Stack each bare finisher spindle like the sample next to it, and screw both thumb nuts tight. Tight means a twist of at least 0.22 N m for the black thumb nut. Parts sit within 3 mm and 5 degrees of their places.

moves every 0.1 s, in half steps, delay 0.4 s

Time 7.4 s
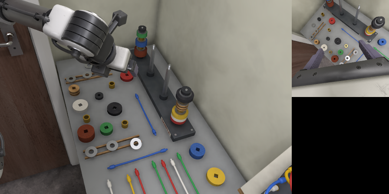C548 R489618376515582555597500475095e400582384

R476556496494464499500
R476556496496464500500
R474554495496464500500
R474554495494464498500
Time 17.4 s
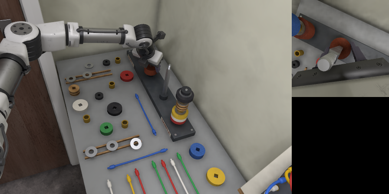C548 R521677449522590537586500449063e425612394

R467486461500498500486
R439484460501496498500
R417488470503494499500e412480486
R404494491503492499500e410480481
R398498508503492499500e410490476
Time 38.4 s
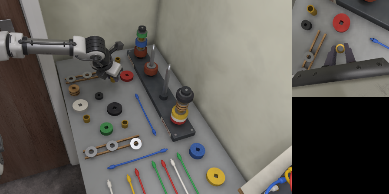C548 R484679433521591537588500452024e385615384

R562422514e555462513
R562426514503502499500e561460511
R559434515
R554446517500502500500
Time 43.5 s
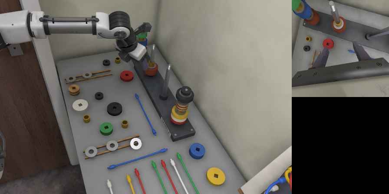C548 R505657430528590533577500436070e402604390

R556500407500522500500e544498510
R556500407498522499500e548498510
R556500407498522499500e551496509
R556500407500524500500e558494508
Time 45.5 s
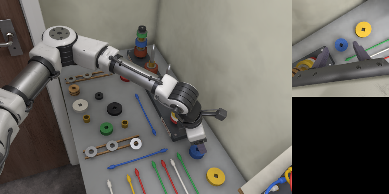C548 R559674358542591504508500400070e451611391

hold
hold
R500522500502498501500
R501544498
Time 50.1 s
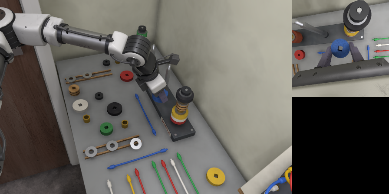C548 R525655393537591520547500412049e414601392

R467468595500482500500
R473472588500482500500
R480476581503484499500e504492500
R489482570503488499500e513490501
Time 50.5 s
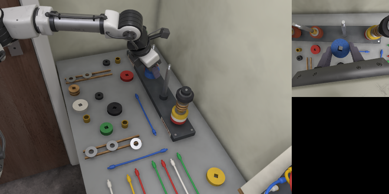C548 R518648414534591525559500419049e408599391

R499488558502490501500
R505494544500492500500
R509498530500494500500
R506498516
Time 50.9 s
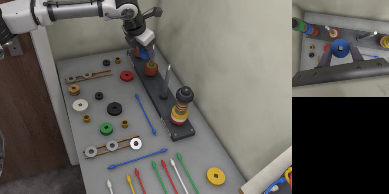C548 R513643433531591529568500427049e408598391

hold
hold
hold
R510500511
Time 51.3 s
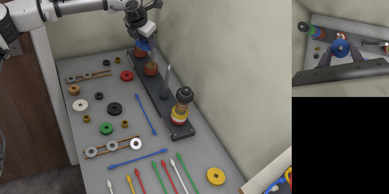C548 R514642441529591530572500431049e412598391

R521502522
R527504529500498500500
R525504528
R519504521
R513504515e519498502
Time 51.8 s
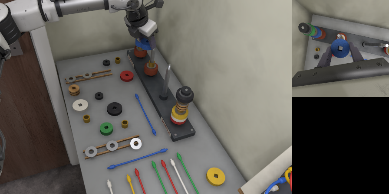C548 R515641442529591531572500431049e414598392

R508506508
R503508503
R500512500
R500516500
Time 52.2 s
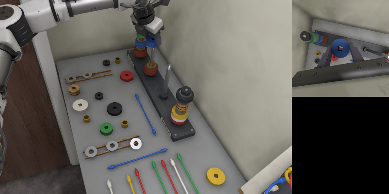C548 R520642448529591531573500431049e421599393

R500520500
R500522500
R500520500
R500518500
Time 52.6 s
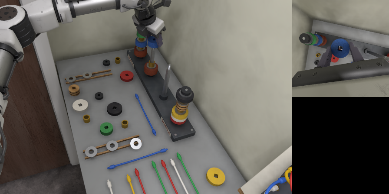C548 R521644449529591531573500431049e422600393

R500518500
R500524500
R500542500e497514501
R500558500
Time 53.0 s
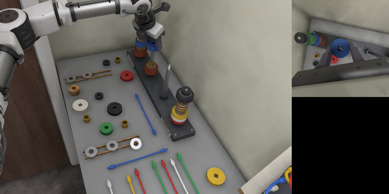C548 R521649449529591531573500431049e422602393

R500560500
R500550500
R500532500
R500514500500500500517
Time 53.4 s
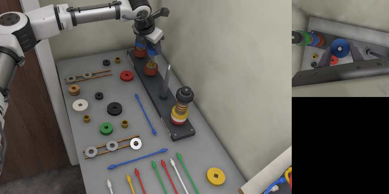C548 R521655449529591531573500431049e421605393

R500502500
hold
hold
hold
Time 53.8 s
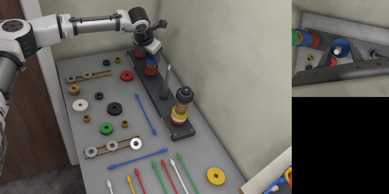C548 R521665449529591531573500431049e421610394

hold
hold
hold
R479494482
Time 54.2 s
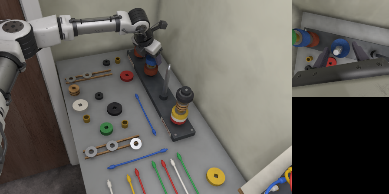C548 R521666449529591531573500431066e421610394

R456490466500498500492e442486492
R429490463497494501500e429478489
R411498470494492504500
R397510486493490506500
R393516499493488506500
R392520508493486506500e430502476
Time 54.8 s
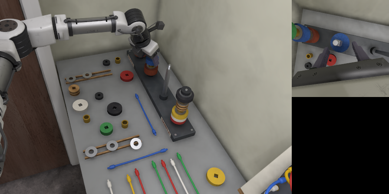C548 R516664445529591531573500432066e415609393

R393522510493486506500e433498473
R392524512493488506500e439504474
R395524511491488505500e444508473
R402522510491488505500e450506474
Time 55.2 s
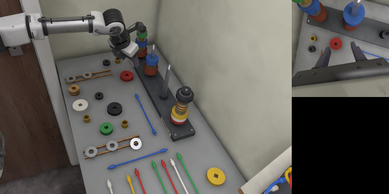C548 R496665442524592530578500437058e399608389

R411520509493490506500e455506474
R424518509494492504500e464504478
R438520508495492502500
R458522506497494503500
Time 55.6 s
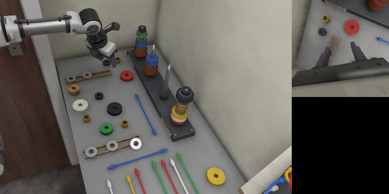C548 R473670444518595527583500445058e385608383

R475522502499496502500
R488512502499498502500
hold
hold
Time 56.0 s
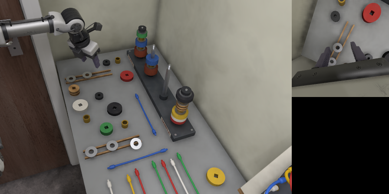C548 R457674446514596523587499451058e376610379

hold
R500524500
R500546500
R500552500
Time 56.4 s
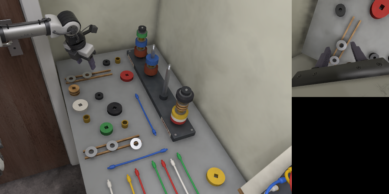C548 R454677447512597523588500452058e375611378

R500544500e502520501
R500532500e502512501
R500520500e502508501
R500510500e500504500
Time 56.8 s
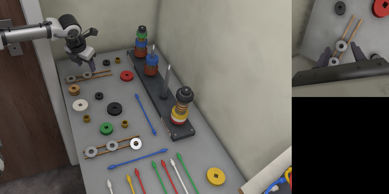C548 R454682446512597523588500452058e376614378

R500506500
hold
hold
R500500500500500500470
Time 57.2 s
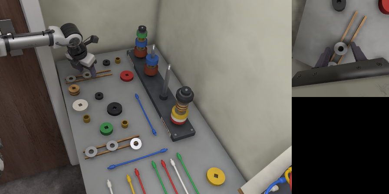C548 R454689446512597523588500452058e376617378

hold
hold
hold
hold
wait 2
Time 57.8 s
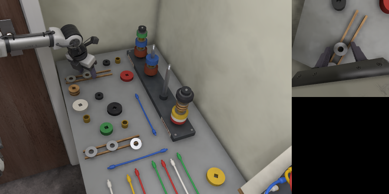C548 R454690446512597523588500452058e376617378

hold
hold
R500500500500500500490
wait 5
R504474500
R512446498
R535428495
R560426493e534460521
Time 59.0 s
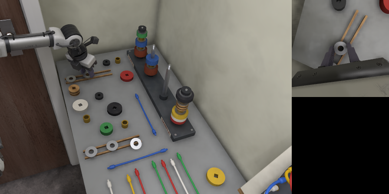C548 R454690446512597523588500452036e376617378

R578430490500502500500e547460527
R587436490e555464528
R593440488e563470530
R593440488501502498500e565466526
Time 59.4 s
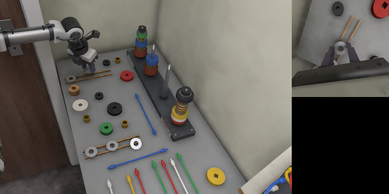C548 R457680446512597523588500452036e377613379

R591444487
R592442490
R592442490500502500500
R590444489e578472516
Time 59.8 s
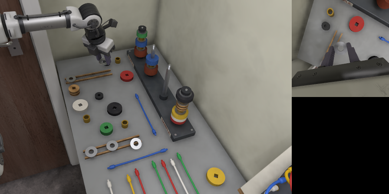C548 R475666444512597523587500451036e389605385

R584450493e576472511
R575458498e575476509
R565472502500502500500
R556478507
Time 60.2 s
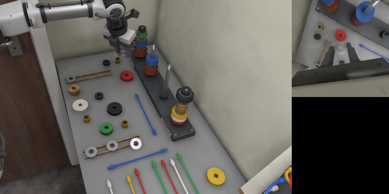C548 R494654441513597523587500450036e404600390

R541488511
R530496511
R514500508
R506500502
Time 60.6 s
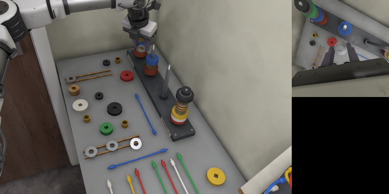C548 R510645440513597522586500450036e420595392

hold
hold
R504502511
R510502522
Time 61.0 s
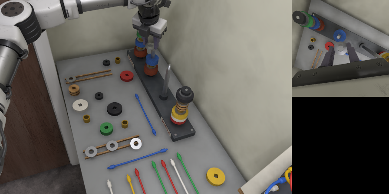C548 R517644442513597522586500449036e427595392

R513504525
R514504523
R511504520
R509506515
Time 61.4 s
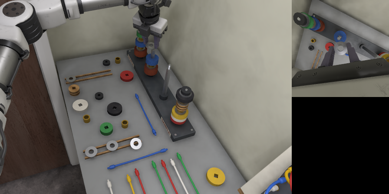C548 R518644444513597522586500449036e428595392

R503508508
R501512503
R500518500e497502501
R500526500e499504502
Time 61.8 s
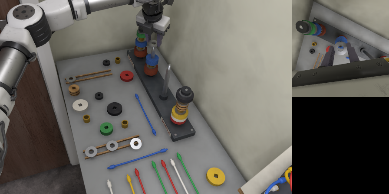C548 R520645448513597522586500449036e433597392

R500528500
R500530500
R500536500
R500544500
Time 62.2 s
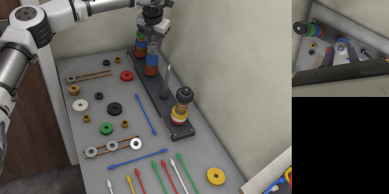C548 R521648449513597523586500449036e434598392

R500544500
R500538500
R500524500
R500512500500500500518
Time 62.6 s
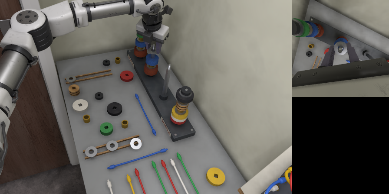C548 R521655449513597523586500449036e434601393

hold
hold
hold
hold
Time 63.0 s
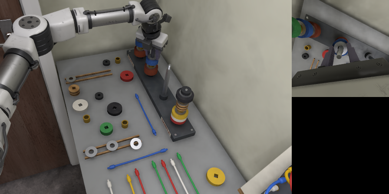C548 R521662449513597523586500449036e433606393

hold
hold
hold
R485492480e472486499
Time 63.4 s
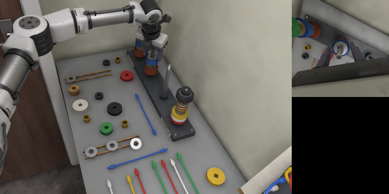C548 R521663449513597522586500449054e433606393

R464486463501500498489e444478499
R437482479503498497500
R422488514506498496500
R418500547506498496500
R425514568509498495500e446510494
R430528576509498495500
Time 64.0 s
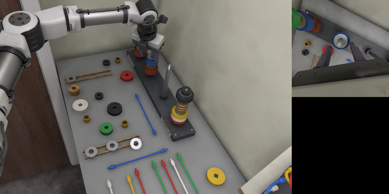C548 R516661444514596523586500449054e427603393

R433538573509498495500
R441546566509498495500
R449548556508498497500e479532498
R459544545508498497500e482526496
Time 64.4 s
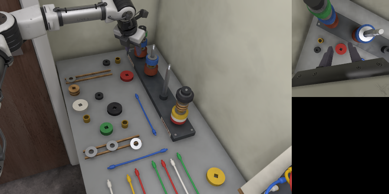C548 R499661455517594529587500451043e413604392

R467538536e488520497
R476536525505500498500
R487528514
R495516507
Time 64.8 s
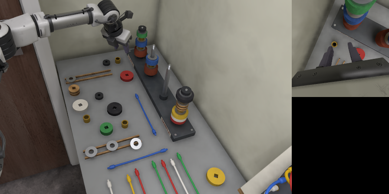C548 R488671468519592534588500452043e407611392

R499504502500498500500
hold
hold
R502522501
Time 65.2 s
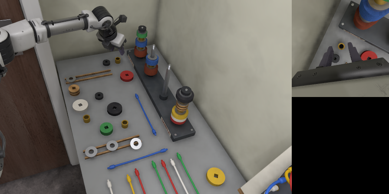C548 R483678473521591537588500452043e404615391

R504544502
R501552503
R502544501
R500532500
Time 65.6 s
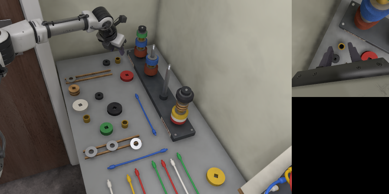C548 R483678473520591537588500453043e405616391

R500520500
R500510500e502500501
R500506500e502498501
Re500496500
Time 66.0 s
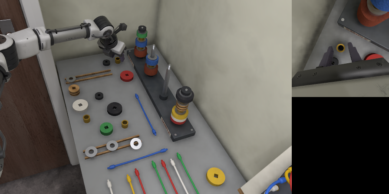C548 R484688473520591537588500452043e406621391

hold
hold
R500500500500500500475
hold
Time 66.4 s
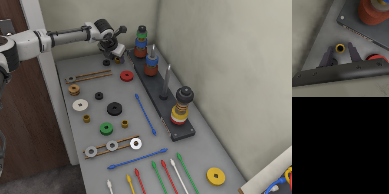C548 R484690473520591537588500452043e406622391

hold
hold
hold
hold
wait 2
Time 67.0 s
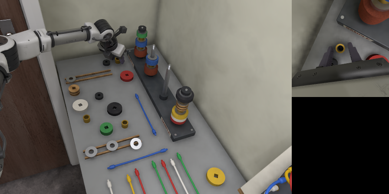C548 R484691473520591537588500453039e406622391

hold
R500500500500500500490
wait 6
R503474497
R508444491500502500500
R518422478
R531418463
R541420450500502500500e498448499
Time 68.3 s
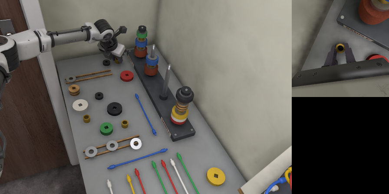C548 R484690473520591537588500453024e406622391

R549422443e503448499
R550424439e509452500
R552428440500502500500e513456499
R552428440e518456499
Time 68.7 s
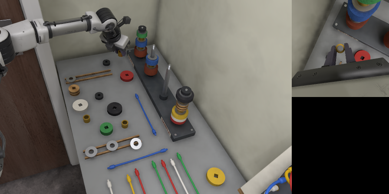C548 R489674468521591537588500452024e405615391

R552430440e522458499
R552434446498502499500e524464500
R550446456e530468500
R548458471500502500500
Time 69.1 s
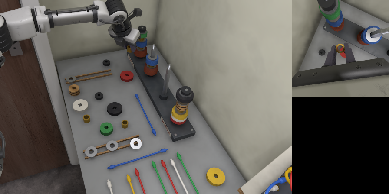C548 R499658455521590537587500450024e406605391

R545472482
R540484493
R530494500
R516498503
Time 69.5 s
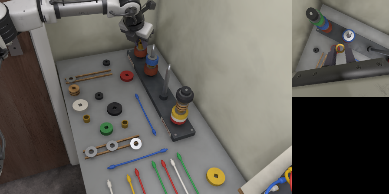C548 R510645444522591537586500450024e411596391

hold
hold
hold
R505502509
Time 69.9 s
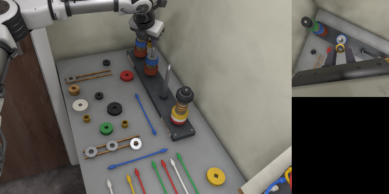C548 R517642443521591537586500449024e419595392

R510502517
R512504523
R512506523
R510504517
R508504512
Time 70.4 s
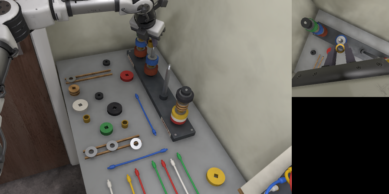C548 R518642444522590537586500449024e420595392

R504506506
R501512503
R500520500e496504500
R498526499e499504502
